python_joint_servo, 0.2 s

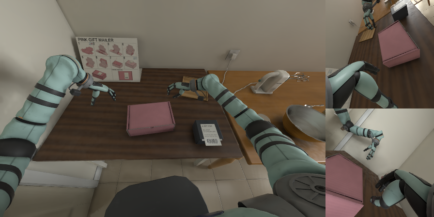R joints 44 46 -25 81 126 -64 -37, 579 -161 135, 10 50 -86, 40 77 50, 22, tips 13 22 104, 18 57 105, 4 56 105. L joints 58 39 -23 87 106 -118 14, 561 191 165, -12 23 -97, -43 86 26, 81, tips 13 11 103, 18 -89 104, 3 -89 105. Torso joints 215. Base. Head -11 43. Camera 162 -18 579, 59 -14 -80, -19 -98 3
right.servo_j([0.764, 0.795, -0.429, 1.415, 2.201, -1.123, -0.641])
right.gripper.move(0.022)
right.move_thumb(0.013, 0.022, 0.104)
right.move_index(0.018, 0.057, 0.105)
right.move_middle(0.004, 0.056, 0.105)
left.servo_j([1.015, 0.688, -0.396, 1.511, 1.848, -2.057, 0.251])
left.gripper.move(0.081)
left.move_thumb(0.013, 0.011, 0.103)
left.move_index(0.018, -0.089, 0.104)
left.move_middle(0.003, -0.089, 0.105)
torso.move(0.215)
base.move(0.000, 0.000, 0.000)
head.move(-0.189, 0.758)

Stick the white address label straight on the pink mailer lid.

right.servo_j([0.756, 0.802, -0.426, 1.433, 2.198, -1.117, -0.636])
right.move_index(0.017, 0.057, 0.106)
left.servo_j([1.011, 0.694, -0.396, 1.528, 1.852, -2.059, 0.261])
left.move_thumb(0.013, 0.010, 0.103)
left.move_middle(0.003, -0.090, 0.105)
base.move(-0.021, 0.011, -0.075)
head.move(-0.188, 0.758)
